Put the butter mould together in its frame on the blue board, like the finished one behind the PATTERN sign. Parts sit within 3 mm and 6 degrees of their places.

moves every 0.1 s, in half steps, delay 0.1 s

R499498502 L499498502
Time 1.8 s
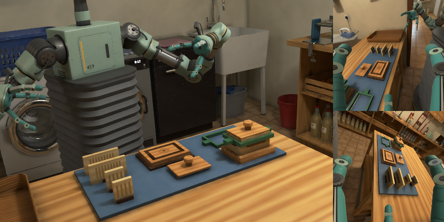C520 R383594539593534511512499401142t500418647i571541647m429541647e307623579 L514579609432524430427466559142t500582647i571459647m429459647e526615690

B504502494
B513508480
B525516461
B535522446
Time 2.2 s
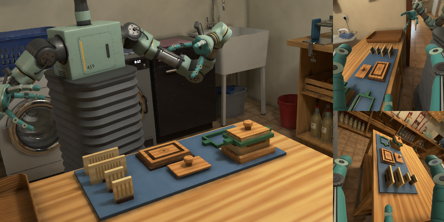C520 R380594539594534508509499400142t500418647i571541647m429541647e308623580 L514578604430524433429466561142t500582647i571459647m429459647e529615687

R513496500 B541525438
B542525438
B537522445
B527517459
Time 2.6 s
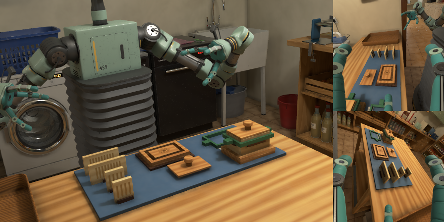C520 R382594538593535492491499400142t500418647i571541647m429541647e314623591 L524580578419523446441465573142t500582647i571459647m429459647e550615660

B513509478
hold
hold
hold
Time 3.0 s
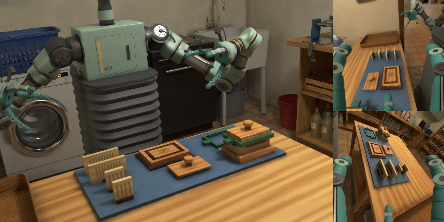C520 R380594538593534486486499401142t500418647i571541647m429541647e317623597 L524579571416524450445465576142t500582647i571459647m429459647e558615646

hold
hold
hold
hold
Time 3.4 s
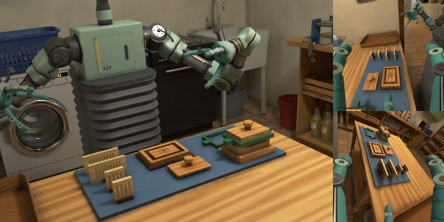C520 R380594538593534486486499401142t500418647i571541647m429541647e317623596 L524579570417524450445465576142t500582647i571459647m429459647e557615646

hold
L497496505
hold
hold
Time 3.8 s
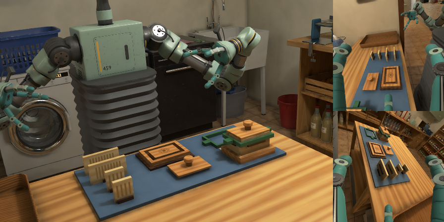C520 R380594538593534486486499401142t500418647i571541647m429541647e317623596 L524579571417524450445466576142t500582647i571459647m429459647e558615646

R540494513501486498500t500506500i495497500m505497500 L513512502523486507500t500497500i498501500m502501500
R579492525503472499500t500512500i490494500m510494500 L523524502548470515500t500491503i489507504m511506504
R610496535501458503500t500511500i490494500m510494500 L534534503571452523500t500497500i497502500m503502500
R614506535500454509500t500509499i491495499m509495499 L534534503579444529500t500492502i489506503m511507503e508496530
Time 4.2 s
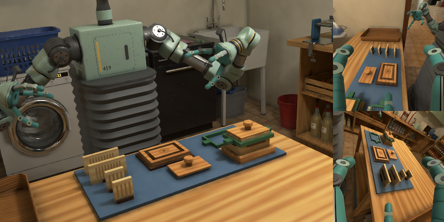C520 R388594541594534497496500400131t500427647i563537647m437537647e318623592 L527582570421529446440449561137t500577648i566462648m434462648e558615649

R613522528496454518500t500506500i491495500m509495500 L532532502581436535500t500483503i477513504m523514504e504498524
R607538518494454526500t500505500i490495500m510495500e516452394 L528528502579434538500t500499500i498501500m502501500e504498515
R594550503489460532500t500506500i490494500m510494500e525446388 L524524501575432538500t500507497i509495496m491494496e503496512
R580560490486466538500t500507500i490494500m510494500e537446387 L521522502568434539500i516491495e504494506
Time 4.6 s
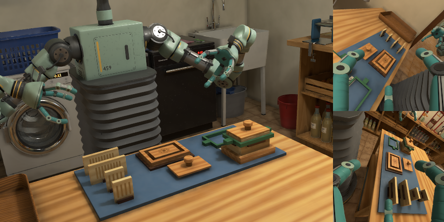C520 R409599546586545523526500403108t500435647i552531647m448531647e320617576 L533589570437544436442419502113t500568650i554469651m446469651e559614654

R569564471484472543500t500508500i496498500m504498500e548444388 L519520502563432539500t500506498m490494497e504494502
R561568456481478549500t500508500i496498500m504498500e561446387 L519520502560430540500e504494497
R557566438477484551500t500508500i497498500m503498500e575448392 L519520502558426541500e503494493
R551564427475490552500t500499500i495497500m505497500e586454400 L520520501556422545500e503494488
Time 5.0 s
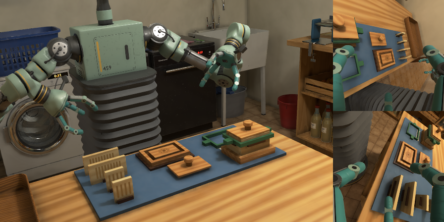C520 R421612540566569531543500410092t500444647i546527647m454527647e328607555 L537593570453557432474418449139t500578647i567461647m432461647e560613655

R544554419476496550500t500511500i481489497m519489497e587456411 L520520501555418547500e503492484
R537544418476502546500t500502500i499500500m501500500e583454425 L520520501552414548500e503492479
R527538435481504535500t500503500i504502500m496502500e561462447 L520520501550412549500
R513540464488502521500i509505501m491505501e532482475 L520520501546410547500e512480490
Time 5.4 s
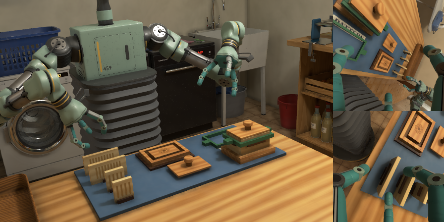C520 R429622525540589521545500411073t500451647i536521646m464521646e343599539 L542598570470569434530441425140t500578647i567461647m432461647e560612653

R503540490e506496496 L520522501542408547500e522462504
R497532501e496502505 L520522501539406543500e528452511
R498518504e495500502 L521524499536404544500e528446511
R498506504 L523524498534402545500e526446506
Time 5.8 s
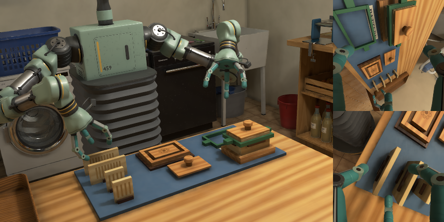C520 R429629522535592517544500410084t500450647i543525647m457525647e346596536 L546603569485579441581476447140t500578647i567461647m432461647e563607653

L528526498530400543500e524448505
R499498502 L530530499529400541500e520452496
L530530499526404537500e515462492
L530530499522414533500e512468490
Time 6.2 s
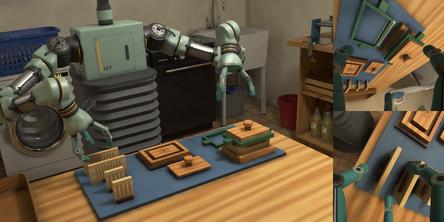C520 R429630522535592517544500410084t500450647i543525647m457525647e346596536 L552609569497588452600506504140t500578647i567461647m432461647e568597654

L522524500514436522500e507478495
L513514502507464512500
hold
hold
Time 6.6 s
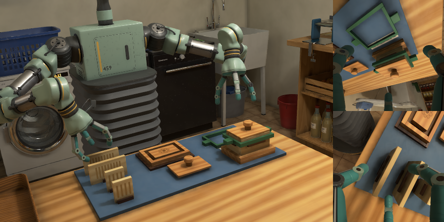C520 R429630522535592517544500410084t500450647i543525647m457525647e346596536 L556613569501591459590517540140t500578647i567461647m432461647e569592653

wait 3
L497494501
R498496504
hold
L498496504
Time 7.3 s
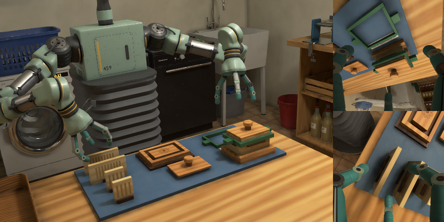C520 R429630522535592517544500410084t500450647i543525647m457525647e346596536 L556613569501591459590517541140t500578647i567461647m432461647e569592653

hold
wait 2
R503510504t500508500i493496500m507496500
R508524506t500512500i490494500m510494500
R514534509t500512500i490494500m510494500
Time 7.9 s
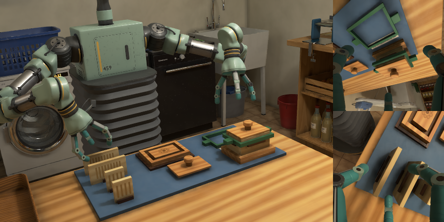C520 R429630522535592517544500410082t500451647i542524647m458524647e346596536 L556613569501591459590517541140t500578647i567461647m432461647e570592653

R514534509500502500500t500513500i490494500m510494500
R510526507t500513500i489494500m511494500
R506518505t500513500i489494500m511494500
Rt500513500i489494500m511494500
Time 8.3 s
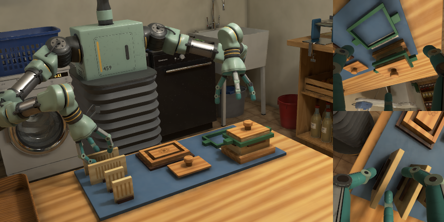C520 R432637524535592517544500410051t500468647i530517647m470517647e347600537 L556613569501591459590517541140t500578647i567461647m432461647e570592653

Rt500513500i489493500m511493500
Rt500513500i489493500m511493500
Rt500506499i490494499m510494499
Rt500502499i494497499m506497499
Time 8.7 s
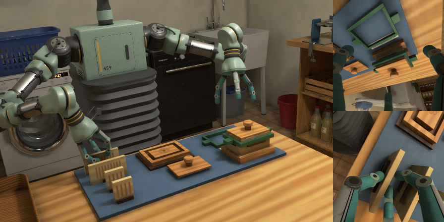C520 R432638524535592517543500410019t500484648i516509647m484509647e348601537 L556613569501591459590517541140t500578647i567461647m432461647e570592653

Rt500508496i493495496m507495496
Rt500520490i482488488m518488488
Rt500529483i473482478m527482478
Rt500530481i475481478m525481478
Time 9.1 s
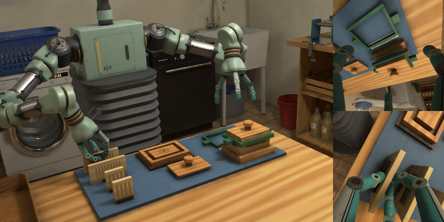C520 R432638524535592517544500410010t500485647i509508645m491508645e348601537 L556613569501591459590517541140t500578647i567461647m432461647e570592653

Rt500529482i481482483m518482483
R500488500t500527484i483482485m516482485
R501476503t500526484i484482485m515482485
R512456508t500526485i485482486m514482486
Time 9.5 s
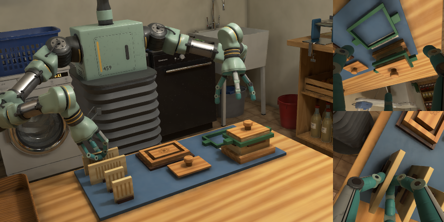C520 R432638524535592517544500410006t500485647i506507644m495507643e348601537 L556613569501591459590517541140t500578647i567461647m432461647e570592653

R530446517i486482487m513482487
R562448532501500503500t500526485i488482487m512482488e569494467
R593460547e602504465
R613474559502500505500t500526485i489482489m511482489e624508465
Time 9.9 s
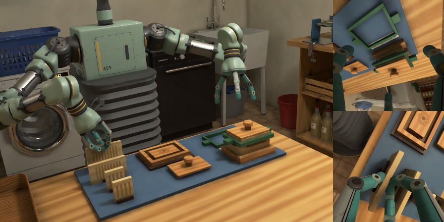C520 R440629527534592517543501410006t500485647i505506643m494506643e358598532 L555612569501591459590517541140t500578647i567461647m432461647e570592653

R621484563502500505500t500525485i483487486m510482489e631506473
R621490563502500505500i484487486m509482489e637504480
R619490562i485487487m509482490e637500489
R615494560501500503500e630492494
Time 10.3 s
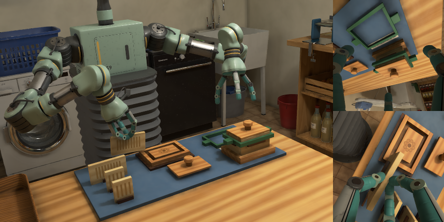C520 R459626537531593518543503410006t500485647i504507643m493506644e376599528 L556613569501591459590517541140t500578647i567461647m432461647e570592653

R608498557501500503500e616486499
R582510542501500503500e589492505
R550518529e553506510
R520516514
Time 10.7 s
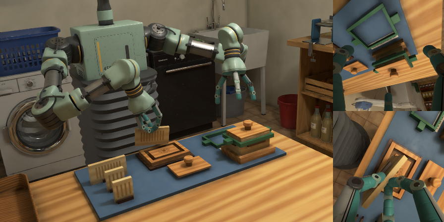C520 R479627547529594519544505410006t500485647i502507642m491505644e397597528 L556613569501591459590517541140t500578647i567461647m432461647e570592653

Ri489485489
R497500501
hold
Ri491484489m511484490
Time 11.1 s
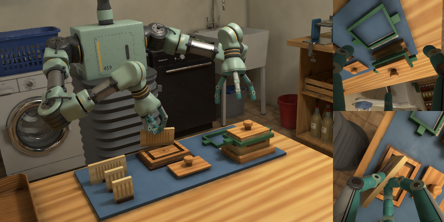C520 R482629549529594519543505410006t500485647i502507642m491505644e400599529 L556613569501591459590517541140t500578647i567461647m432461647e570592653

R497496501
R497488501
R497480501m510484491
R497476501
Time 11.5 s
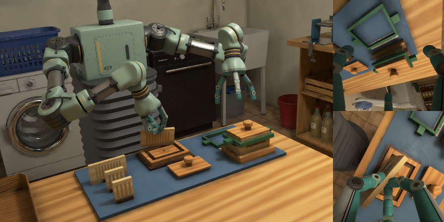C520 R482629549529594519544505410006t500485647i502507642m491505644e400599529 L556613569501591459590517541140t500578647i567461647m432461647e569592653

R497480501
Ri492483489m509485492
R497492501
hold
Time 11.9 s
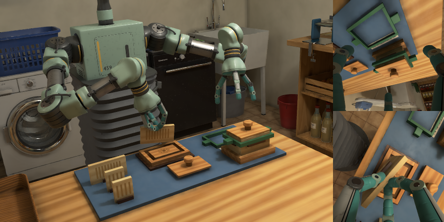C520 R482626548529594519543505410006t500485647i502507642m490505645e400596528 L556613569501591459590517541140t500578647i567461647m432461647e570592653

Ri493482489m508485492
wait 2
Ri493481489m508486493
hold
R496498500
hold
Ri494480489m508487493
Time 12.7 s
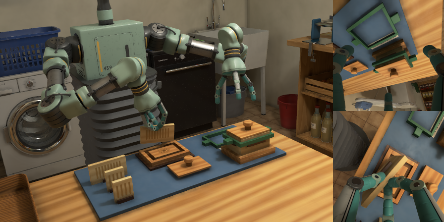C520 R482626548529594519543505410006t500485647i502507642m490505645e400596528 L556613569501591459590517541140t500578647i567461647m432461647e570592653

hold
hold
R502502505484470492500
R505508507471446486500i494479489m507488494e496474489
R505514507471448486500
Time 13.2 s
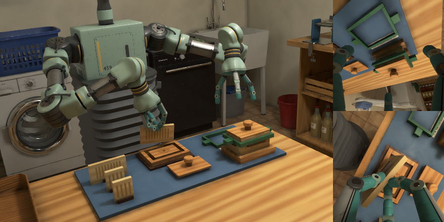C520 R482626548529594518547503412006t500485647i502507642m490505645e400596528 L556613569501591459590517541140t500578647i567461647m432461647e570592653

R501516503
R497516501
R497512501
R499508502
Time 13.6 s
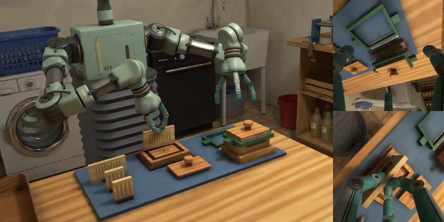C520 R483629549531594513566489425006t500485647i502507642m490505645e399594527 L556613569501591459590517541140t500578647i567461647m432461647e570592653

R503504504
R499504502502500496500
R496506500503500495500
R490508497503500493500
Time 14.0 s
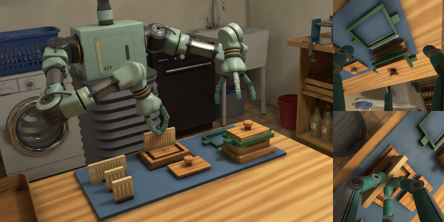C520 R484631549531594514565489425006t500485647i502507642m490505645e399595527 L556613569501591459590517541140t500578647i567461647m432461647e570592653

R492508498503500493500
R494506499
R496504500
hold
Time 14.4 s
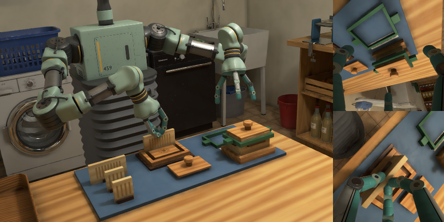C520 R483632549535592516565488425006t500485647i502507642m490505645e396598528 L556613569501591459590517541140t500578647i567461647m432461647e570592653

hold
Rt500514493i496490495m504494497
Rt500501500i499500500m501500500
R497500501t500498500i501501500m499501500
Rt500497500i503501500m498501500
R497496501t500496499i504502500m497501499
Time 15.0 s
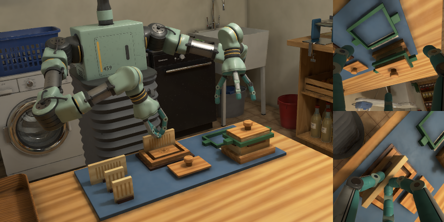C520 R483633549535592516565488425010t500483648i502508642m489506646e396598528 L556613569501591459590517541140t500578647i567461647m432461647e570592653

R497490501t500493499i511504502m493504500
R496470503t500485499i521508504m486508501
R492450498494502499500t500480500i527511504m479512502
R468438474476510495500t500476500i529513503m476515501
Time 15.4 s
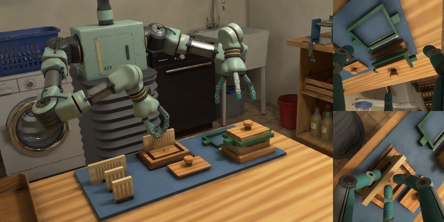C520 R482629549535592515565487425040t500468647i521515646m476513646e396595527 L556613569501591459590517541140t500578647i567461647m432461647e570592653

R439442446455520496500t500482500i522510501m480512500e449424473
R413468422436530513500i514506500
R403496411428536538500
R402516404443538568500e543350485 Le498502495
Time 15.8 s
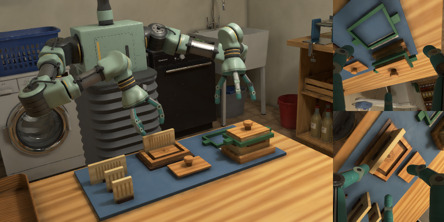C520 R471622538532593483556467424081t500451647i541524647m458524647e389584523 L556612569501591459590517541140t500578647i567461647m432461647e570592653

R405522398470538585500e572342499
R407520395501538585500
R410522401523534571500
R428522425529526545500
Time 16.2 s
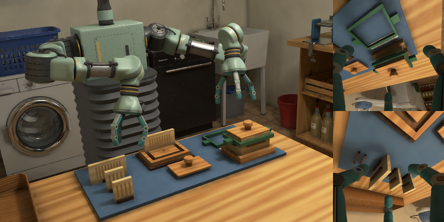C520 R453626519479592467551481416083t500450647i543525647m457525646e398559522 L556613569501591459590518541140t500578647i567461647m432461647e569592653

R448522451522516524500
R473512478510506507500
hold
hold
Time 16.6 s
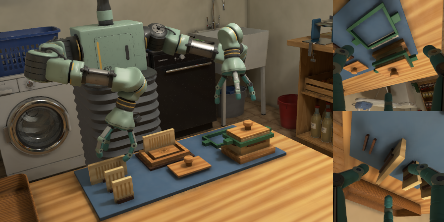C520 R444630510462591481544500410084t500450647i543525647m457525646e398557522 L556613569501591459590517541140t500578647i567461647m432461647e569592653

R499498502500500500500 L499498502
R499500502
hold
hold
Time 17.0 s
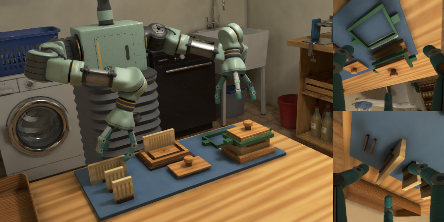C520 R444630510462591481544500410084t500450647i543525647m457525646e398557522 L556613569501591459590517541140t500578647i567461647m432461647e569592653

hold
R492510498t500508500i493496500m507496500
R487522496t500512500i490494500m511494500
R483534494t500512500i490494500
R483532494t500512500i490494500m510494500
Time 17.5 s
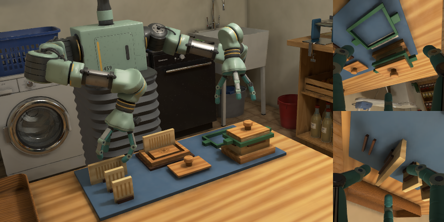C520 R444632510462591481544500410072t500456647i538522647m461522646e398559522 L556613569501591459590517541140t500578647i567461647m432461647e569592653

R487526494t500512500i490494500m510494500
R490516497t500513500i489494500m510494500
R494508499t500513500i489494500m510494500
Rt500513500i489494500m510494500
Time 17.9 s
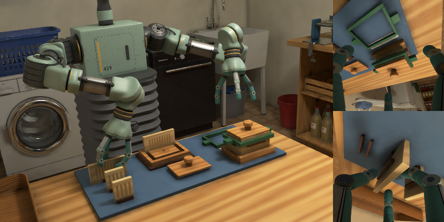C520 R441637509462591482544500410044t500471647i526515647m473515647e397562521 L556613569501591459590517541140t500578647i567461647m432461647e569592653

Rt500513500i489494500m510494500
Rt500506500i489494500m511494500
Rt500504500i495497500m505497500
Rt500500499i501500499m505497499
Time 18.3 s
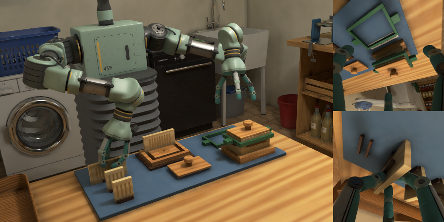C520 R441638509462591481544500410019t500484648i515509647m484510647e396563521 L556613569501591459590517541140t500578647i567461647m432461647e569592653

Rt500509496i492494495m507495496
Rt500519490i479486486m519488487
Rt500528484i470481477m528482478
R497496501t500528483i476482480m523482481
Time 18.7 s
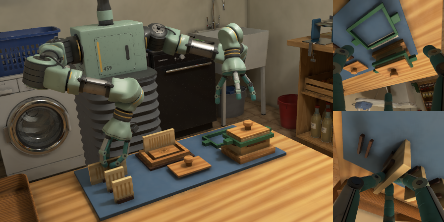C520 R441638509462591481544500410010t500485647i508508645m491508645e396563521 L556613569501591459590517541140t500578647i567461647m432461647e569592653

R498488499t500527483i482483484m518484485
R500476500496502498500t500526484i480484482m520485483
R506460505489510495500t500525485i481485484m519486484
R515448510479522488500t500525486m519486485
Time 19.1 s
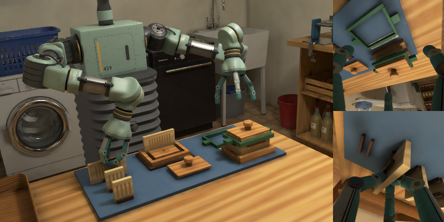C520 R441637509462591482544500410006t500485647i505507644m494507643e396562521 L556613569501591459590517541140t500578647i567461647m432461647e569592653

R531446519464542474500t500524486m518486485e500496500
R543452530455560460500e500498500
R547466536454572449500i482485485m518486486e506500501
R548472534457576441500t500524487e508492502
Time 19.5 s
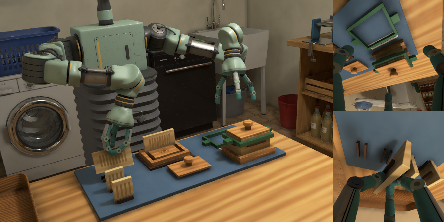C520 R447628511469591472521478405006t500485647i505507644m494507643e396559521 L556613569501591459590517541140t500578647i567461647m432461647e569592653

R547480532467578435500e500504500
R546482529475578432500m517486486e492506498
R541486526488578429500t500523487e487514498
R539486525495578429500i483486486m517487487e479524497
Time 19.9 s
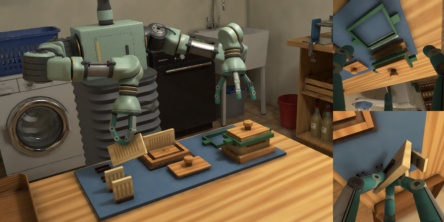C520 R456624517489591461463460416006t500485647i505507644m494507643e396558521 L556613569501591459590517541140t500578647i567461647m432461647e569592653

R539488525505578429500t500522487m516487487e479536497
R539490525513578431500t500522488i484486487e475550497
R539486525525578434500m516487488e476560499
R540488524532578438500
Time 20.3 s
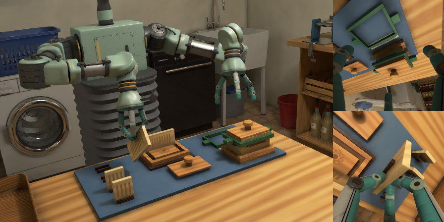C520 R465622521511592462416488447006t500485647i505507644m494507643e392564521 L556612569501591459590517541140t500578647i567461647m432461647e569592653

R540486524540578444500
R540488524547580449500
R544488524554580457500
R546490524559580466500m515488488
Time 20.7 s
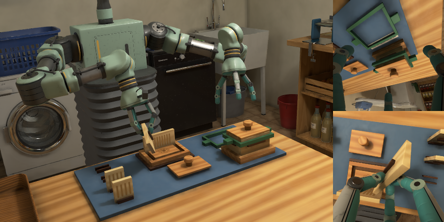C520 R473620526529592474404528496006t500485647i505507644m494507644e390577522 L556613569501591459590517541140t500578647i567461647m432461647e569592653

R550494526563578475500t500521488
R550502529566578483500
R550518526565580494500e551552518
R542536523564576502500t500522488e548552521
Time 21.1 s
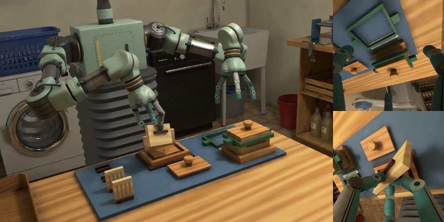C520 R483619531537593494423534554006t500485647i505507644m494507644e395589525 L556613569501591459590517541140t500578647i567461647m432461647e569592653

R527546513550562507500m516487488
R510542507535544506500
R499526502518524504500
R496512503
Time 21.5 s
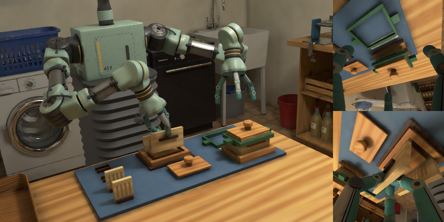C520 R489627534536593511452508587006t500485647i505507644m494507644e402597528 L556613569501591459590517541140t500578647i567461647m432461647e569592653

hold
Rt500521488m515488488
hold
hold
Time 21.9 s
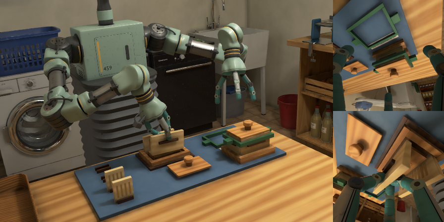C520 R489629535535593512456505590006t500485647i505507644m494507644e402599529 L556613569501591459590517541140t500578647i567461647m432461647e569592653

R497498501496500498500
R497502501495500497500t500522488m516487488
R497506501
R497510501
